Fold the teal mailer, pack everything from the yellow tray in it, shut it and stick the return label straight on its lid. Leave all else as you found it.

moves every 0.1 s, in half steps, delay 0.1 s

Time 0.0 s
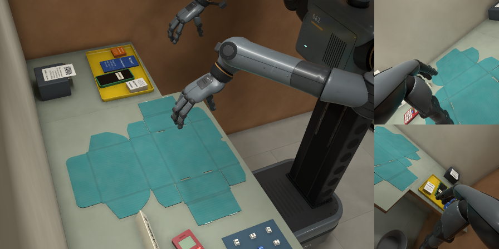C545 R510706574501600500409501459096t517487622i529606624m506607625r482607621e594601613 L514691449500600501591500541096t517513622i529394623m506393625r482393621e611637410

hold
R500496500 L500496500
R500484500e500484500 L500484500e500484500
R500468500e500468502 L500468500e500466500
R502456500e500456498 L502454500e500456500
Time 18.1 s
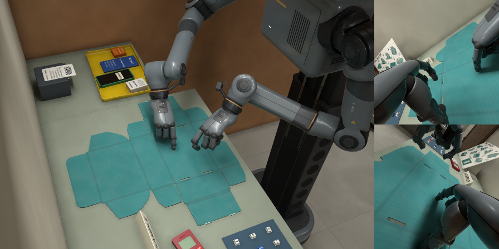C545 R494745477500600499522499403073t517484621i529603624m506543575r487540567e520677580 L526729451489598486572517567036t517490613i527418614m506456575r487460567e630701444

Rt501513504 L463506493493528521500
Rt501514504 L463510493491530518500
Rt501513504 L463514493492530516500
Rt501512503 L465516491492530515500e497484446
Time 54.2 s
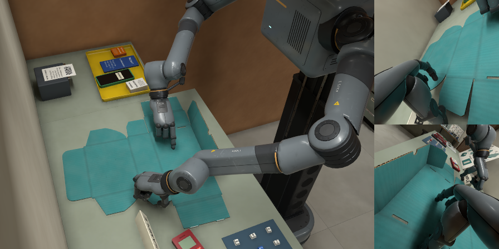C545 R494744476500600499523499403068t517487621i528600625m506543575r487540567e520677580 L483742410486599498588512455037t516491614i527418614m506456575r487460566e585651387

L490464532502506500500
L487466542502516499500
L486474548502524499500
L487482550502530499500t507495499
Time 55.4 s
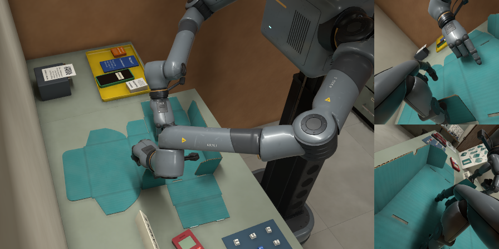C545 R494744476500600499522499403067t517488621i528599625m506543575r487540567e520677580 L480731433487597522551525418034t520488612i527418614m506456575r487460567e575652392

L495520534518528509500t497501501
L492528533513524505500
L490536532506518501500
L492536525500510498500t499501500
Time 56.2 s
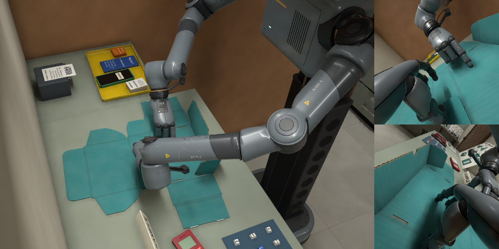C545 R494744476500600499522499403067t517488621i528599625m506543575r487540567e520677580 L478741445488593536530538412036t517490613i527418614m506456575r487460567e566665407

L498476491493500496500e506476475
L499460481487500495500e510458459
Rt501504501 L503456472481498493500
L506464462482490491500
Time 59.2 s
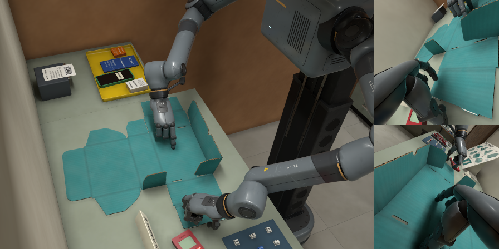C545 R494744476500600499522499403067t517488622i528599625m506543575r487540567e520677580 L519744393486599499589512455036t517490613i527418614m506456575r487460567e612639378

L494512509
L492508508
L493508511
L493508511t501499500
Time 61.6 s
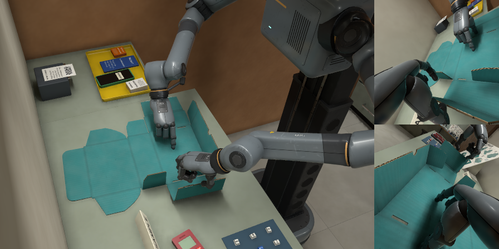C545 R494744476500600498522499403066t517488622i528599625m506543575r487540567e520677580 L513720413486599498589512455035t520489612i527418614m506456575r487460567e618640379

L475488566t500500501
Rt501504501 L475498564t500499500
L477506558t499499500
L479510548
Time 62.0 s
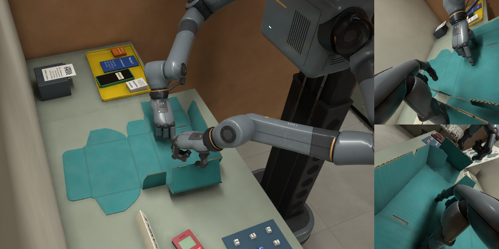C545 R494744476500600498522499403066t517488622i528599625m506543575r487540567e520677580 L508716427486599498589512455036t519490613i527418614m506456575r487460567e614648380

L483508535t499499500
L494494500
L506476467
L512462452
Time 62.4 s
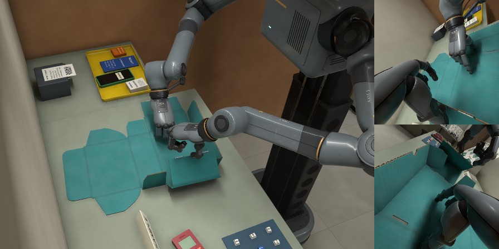C545 R494744476500600498522499403066t517488622i528599625m506543575r487540567e520677580 L506717434486599498589512455036t517490613i527418614m506456575r487460567e610653382

L511460455500502498500t500502504i500497504
L507472481501512496500t499504505i500496505
L501488511500522494500t499503503i500498503
L495504534498530491500t500505506i500497507
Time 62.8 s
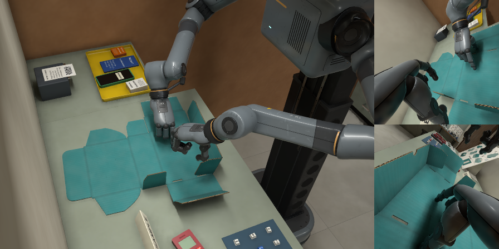C545 R494744476500600498522498403066t517488622i528599625m506543575r487540567e520677580 L509709427486599499587512452039t517491616i527415618m506456575r487460567e614641379

L492516547498534491500i500498503
L492522554498534491500t500505505i500493505
L492522556499534489500t500502502i500498502e443502506
L492522556501534490500t500505502i500493502
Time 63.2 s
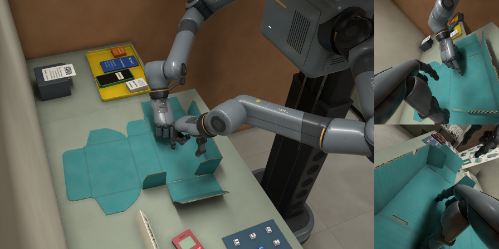C545 R494744476500600498522498403066t517488622i528599625m506543575r487540567e520677580 L509711436492600500573506432047t517497622i527411623m506456575r487460567e605640379

L491522558500534492500t500501501i500500501
Rt502504501 L494522556498534491500t500507500i500495500
L495520550498532491500t500510499i501491500
L496512532500520494500t500513498i501488498
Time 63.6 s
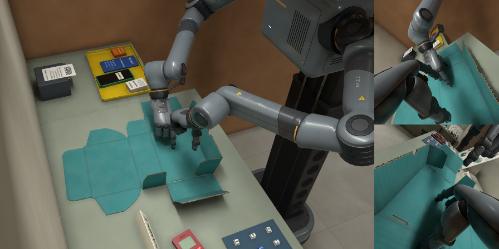C545 R494744476500600498522498403066t517488622i528599625m506543575r487540567e520677580 L509715449499600500554501416053t517500624i528407625m506456575r487460567e592643382

hold
Rt501504500
L495502497502500500500i500499500
hold
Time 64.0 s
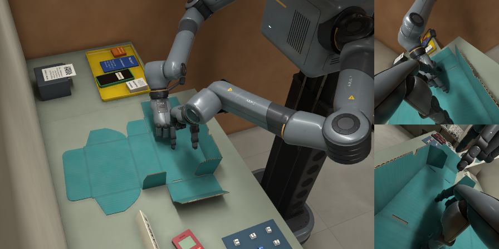C545 R494744476500600499523499403067t517488622i528599625m506543575r487540567e520677580 L509716453501600500546499411071t516513622i529395624m506456575r487460567e588644383

hold
hold
hold
hold
hold
hold
hold
hold
hold
hold
hold
Rt501504501
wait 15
Re498500500
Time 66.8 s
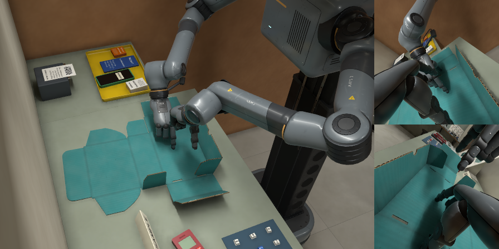C545 R494744476500600499522499403067t517488621i528599625m506543575r487540567e520677580 L508716453501600501546500411071t516513622i529395624m506456575r487460567e588644383

Re479480501
Re465460499
Re460452496
Re461452492 L497504497
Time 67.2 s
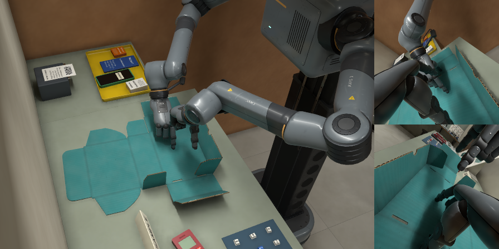C545 R494744476500600499522499403067t517488621i528599625m506543575r487540567e515671580 L508716453501600500546500411071t516513622i529395624m506456575r487460567e588644383

Re462452486
Re465454483
Re468456479
Re470458474
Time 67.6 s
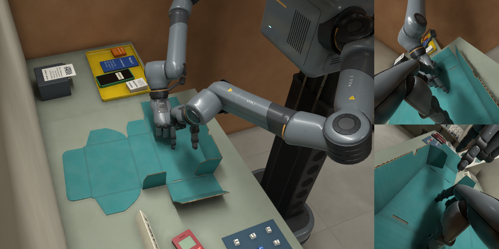C545 R494744476500600499522499403067t517488621i528599625m506543575r487540567e506659578 L509717453501600500546500411071t516513622i529395624m506456575r487460567e588644383

Re472458470
R500506508e480458482
R500466508e490460506
R499428506t500501501e496454522
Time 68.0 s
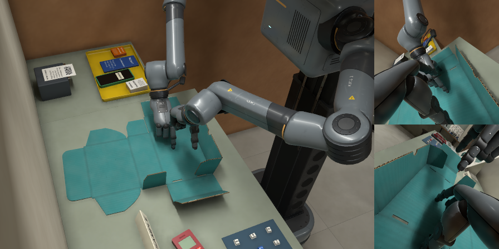C545 R494744477500600500522499403064t517490622i528598625m506543575r487540567e500648574 L508717453501600501546500411071t516513622i529395624m506456575r487460567e588644383

R502408509501502502500t500497500i501507499e499446527
R515420529501504502500t499496500i501513498 L503514503
R532444554500508502500i501513497 L504540499
R542470571500512502500i501507498 L502558499
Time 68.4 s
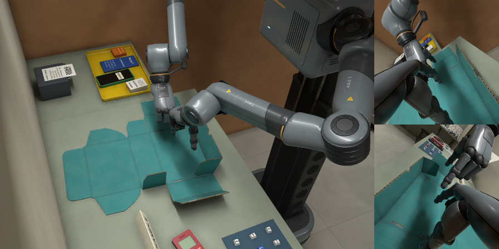C545 R495728480499600501521501402065t518489622i528598626m506543575r487540567e501637581 L508718453501600501546500411071t516513622i529395624m506456575r487460567e588645383

R548490580500514502500 L500562500
R551500583500514502500 L500562502
R553504584501514502500i500502499 L498558501
R550502579501514502500 L500556500
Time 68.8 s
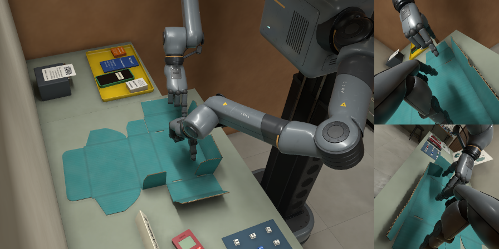C545 R504723497497600500511501401070t517488622i529604624m506543575r487540567e512632599 L508731453501600501546500411071t516513622i529395624m506456575r487460567e587651386

R545502573500512502500e560468548 L500552498
R540502568499512504500e547452533 L500544498
R539502564499512504500e536444520 L500524498
R540502562500510502500e540452521 L500508500
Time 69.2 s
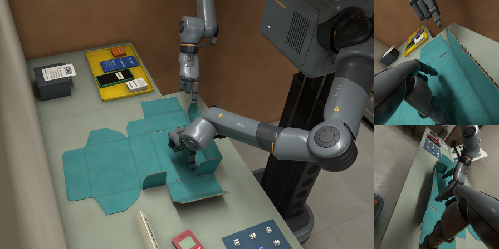C545 R514723513494600501501501400068t517488622i529601625m506543575r487540567e525624610 L508742453501600501546500411071t516513622i529395624m506456575r487460567e586657388

R533502550500506500500e537468518
R518504525
hold
hold
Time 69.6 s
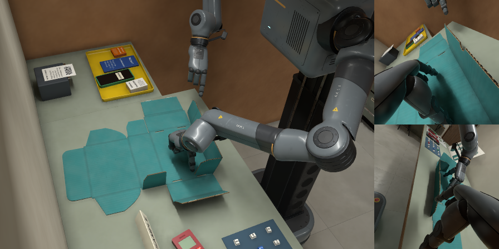C545 R521723523493600501495500400068t517488622i529601625m506543575r487540567e532617614 L508743453501600501546500411071t516513622i529395624m506456575r487460567e586657389

hold
hold
hold
L504498501
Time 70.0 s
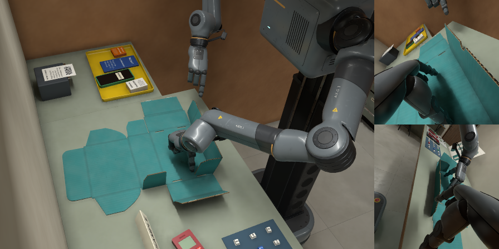C545 R520724523493600501496501400068t517488622i529601625m506543575r487540567e531617613 L508743453501600501546500411071t516513622i529395624m506456575r487460567e586657389

L504498501
hold
hold
R502538500 L501512504
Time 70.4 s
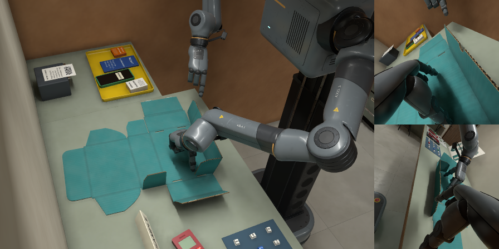C545 R520724523493600501496501400068t517488622i529601625m506543575r487540567e531617614 L508742453501600501546500411071t516513622i529395624m506456575r487460567e586657388

R498570501 L500524506
R476552498 L499528506e492510508
R452516494 L498528501498500500500
R439502487499498496500 L500528498t500497501
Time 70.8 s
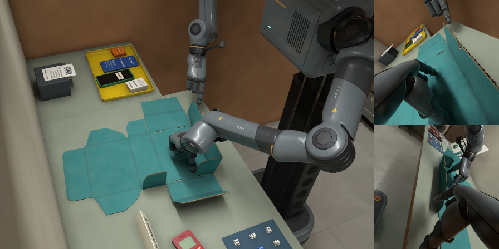C545 R518733523493600501496501400068t517488622i529601625m506543575r487540567e528626612 L508745454501600501546501411073t517515621i529396624m506456575r487460567e586658389

R433500481497496495500
R433502473493496494500i501506498 L500528498t500496502i500499500
R440504468492494492500i501507498 L500528498t501495502
R451510459492486492500i501508497 Li500498499
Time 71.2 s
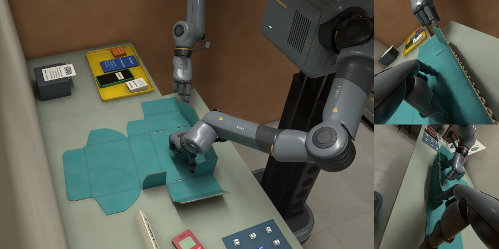C545 R506733519496600498498498400068t517488622i528601625m506543575r487540567e520625607 L508745454500600502546501411073t517516621i529396624m506456575r487460567e585658390

R461516451491478494500 Lt500493502
R472520447493472494500i501505498
R481522446497466495500 Lt500492503i500497499
R492522442503464497500i500502499 Li500496499
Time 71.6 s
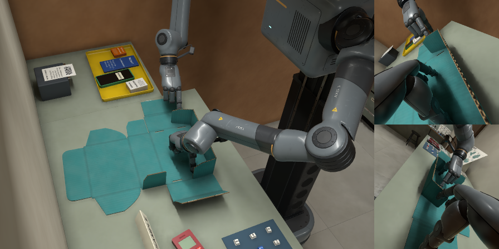C545 R499736509502600492513492401071t517488622i529607623m506543575r487540567e509627595 L508745454500600502545502411073t517516621i529396624m506456575r487460567e585658389

R502522443509466498500i500501500 Lt500491503
R517520449513468499500 Lt500490503
R527518457513472499500i500501500 Li500497499
R532516473508484500500i500499500 Lt500490503
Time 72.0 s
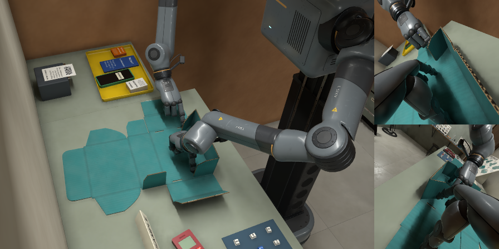C545 R500740497505600498539496408072t517488622i529608623m506543575r487540567e498628576 L508745454500600501545501411073t517515621i529394624m506456575r487460567e585658389

R526510488
R495492503498502500500i500499500 Lt500490503
R465472514496508499500 Li500499500
R459454525492516498500
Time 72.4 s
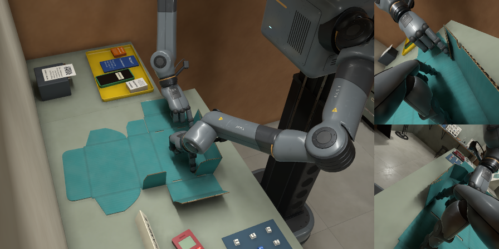C545 R505741494505600501545499410071t517488622i529606623m506543575r487540567e496627571 L508745454500600501546500411073t517514621i529394623m506456575r487460567e585658390

R464442534490522498500i500499500 Lt500490503
R475432541490526499500 Lt500489503
R481430541490530499500t500502501i500497502
R471450526493532502500 Li500499500
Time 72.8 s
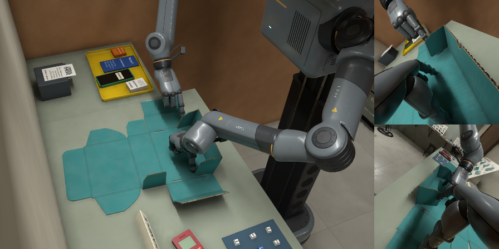C545 R499728501505600494530493405070t517488622i529605623m506543575r487540567e502620585 L508745454500600501545501411073t517514621i529394623m506456575r487460567e585658389

R454476509497534503500i499493502 Lt500489503i500501500
R440500491499534504500t500503501
R433516479499534504500t500508502i500494502m500500499 Lt501488503
R430522476501534504500t500522503i499483502m500500497r500500498
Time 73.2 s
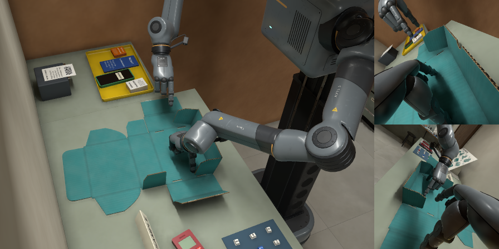C545 R490721503500599490506490401065t517490623i528599625m506543575r487540567e509618594 L508745454500600501546501411072t517514621i529395624m506456575r487460567e585658390

R430522474501534504500t500506500i500496499m500501500r500501500 Lt501487504
R430520474500536506500i500495498r500501500
R430522474500536506500t500497498i500499493m500500501r500500501
R428522473500536506500t500503497i500498497 Lt500486504
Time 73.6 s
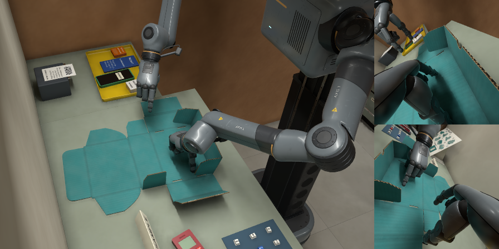C545 R476725498494599491480490402049t517501624i527590626m506544575r487541566e507627593 L508745454500600501546501411072t517514621i529395624m506456575r487460567e585658389

R430524474500534506500t500505497i500495493 Li500498500
R440538476501530504500t500506494i500496493
R450556479501524504500t500505493i500496493 Lt501486504
R468568488t500504493i500498496
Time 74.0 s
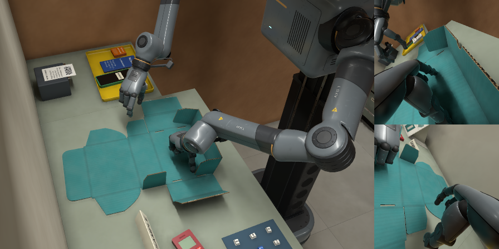C545 R463730493489599494457490410042t517505621i527584618m506544575r487540567e505638588 L508745454500600501546501411072t517514622i529394623m506456575r487460567e585658389

R486570497500504502500t500505499i500496499r500500499
R494548500t500508500i499491498m500500497r500500497 Li500501501
Rt500501498i500501500m500500501r500500501 Li500502501
Rm500500501r500500501
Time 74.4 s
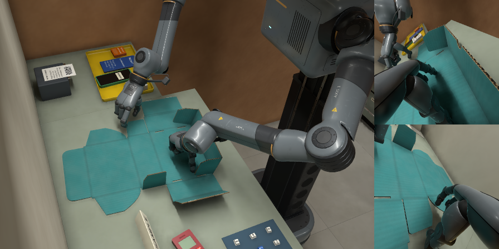C545 R459743492487599495452489413033t517512616i527579614m506544574r487540566e506650585 L508745454501600500546500411072t517513622i529393623m506456575r487460567e585658389

hold
hold
Lt500486504i500502501
R494506499
R490508498
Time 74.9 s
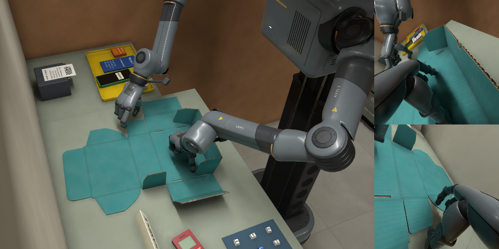C545 R459743492487599495452489413036t517511613i527582614m506544575r487540567e506650585 L508745454500600501546500411072t517513622i529394623m506456575r487460567e585658390

Li500503501
hold
hold
R492514498
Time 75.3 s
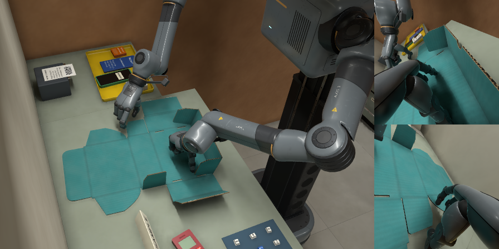C545 R458743491487599495452489413036t517511613i527582614m506544575r487540567e506651584 L508745454500600501546500411072t517513622i529394623m506456575r487460567e585658389

R491522496
R493520494 Li500504501
R496514493
R499510489
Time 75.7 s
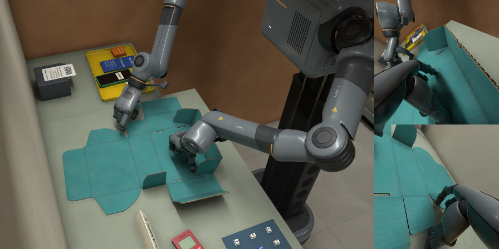C545 R458746490487599495452489413036t517511613i527582614m506544575r487540567e506653583 L508745454500600501546500411072t517513622i529394623m506456575r487460567e585658389

R499510487
R499510487 Li500505501
R499510487t501499501 Lt501485503i500506501
Rt502500501 Li499507502
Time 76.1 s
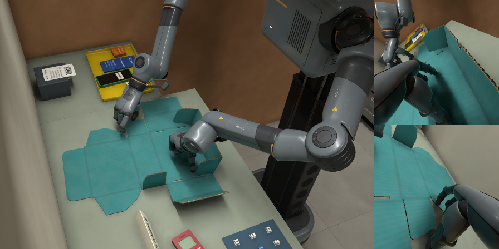C545 R458746489487599495452489413036t515510613i527582614m506544575r487540567e505653582 L508745454500600501546501411072t517513622i529394623m506456575r487460567e585658390

R499510489 Li499509503
R498510491t504501500 Li499511504
R498510491 Li499514504
Rt505502500 L500528500t501485504i499515504
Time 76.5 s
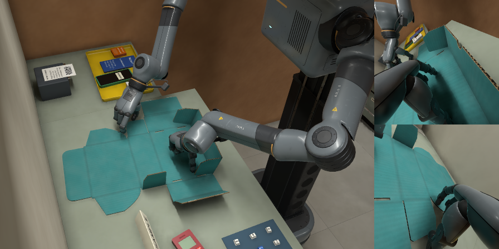C545 R458746488487599496452490413038t514509613i527582614m506544575r487540567e505653581 L508745454500600501546501411071t517513622i529394623m506456575r487460567e585658390

Rt506502500 Li499515504
Rt506503500
R499508489t506503500e501508496
R499506489t506503500e500502498
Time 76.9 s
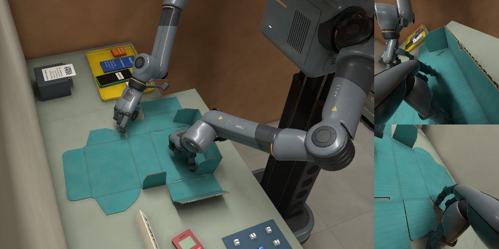C545 R458746489487599496452490413037t515509613i527582614m506544575r487540567e505653581 L508745454500600501546501411070t517513622i529397625m506456575r487460567e585658390

R499502489496500499500t506503500
R499498489t506504500 Li499512502
R501492490t506504499
R501488488t506505499 Li499511502
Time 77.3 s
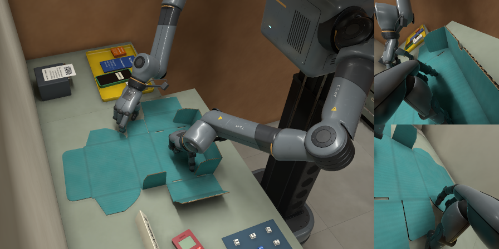C545 R458745489487599495453489413038t516509614i527582614m506544575r487540567e505652581 L508745455500600502546501411070t517513622i529397625m506456575r487460567e585658390

R502486486 L503530495
R502482484t506505498 Li499513503
R505476479499500498500
R508468469499496498500t506506498
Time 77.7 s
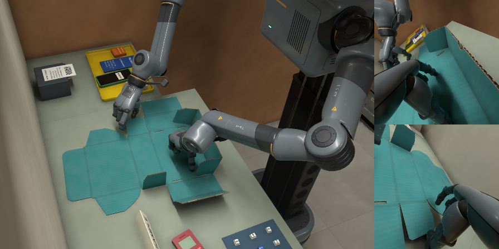C545 R458741488486599495453489413037t517509614i527582614m506544575r487540567e504650582 L508745455500600502546501411070t517513622i529397624m506456575r487460567e585658390

R512464462499490498500
R516468454499480498500t507506498
R521478450499472498500
R524486448499468498500
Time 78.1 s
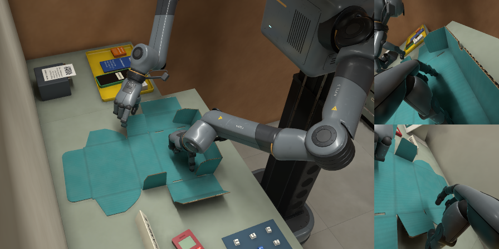C545 R460733483487599494463489408036t517511613i527582614m506544575r487540567e501642580 L508745455500600502546502411069t517513622i529398625m506456575r487460567e585658390

R521494452497466497500
R520504454495466497500
R516508461491468494500t503501502
R510500468484472490500t500500501
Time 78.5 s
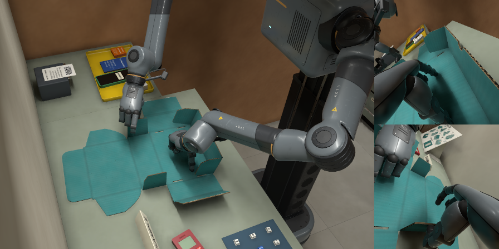C545 R466731473491599489487488402032t522514611i527582614m506544575r487540567e497635571 L508745454500600502546501411069t517512622i529397624m506456575r487460567e585658390

R511502474480472489500t498499502 L503530495
R511506474477472492500t497498501 Lt502488503
R512512470477472494500t497498501
R515518467479472495500t497498500 Lt501489503
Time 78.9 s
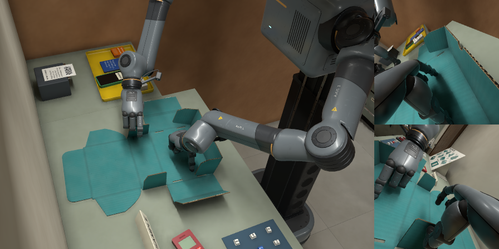C545 R470731467502596473507473404034t520512613i527582614m506544575r487540567e496639567 L508745454500600501546501411069t517512622i529397624m506456575r487460567e585658390

R513526464484474496500t497499500
R513534466490478498500t498499500
R510536469496486499500t498499500
R505534479
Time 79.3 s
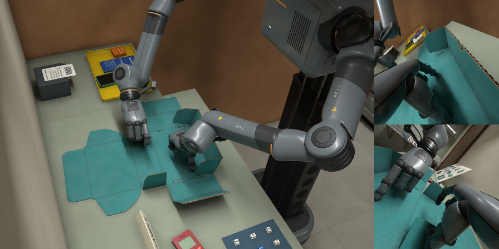C545 R474736459509593464524463410036t517510613i527582614m506544575r487540567e497648559 L508745454500600502546502411069t517512622i529398625m506456575r487460567e585658390

R502530486
R499528489
R495512495502500500500
R493488504504500501500
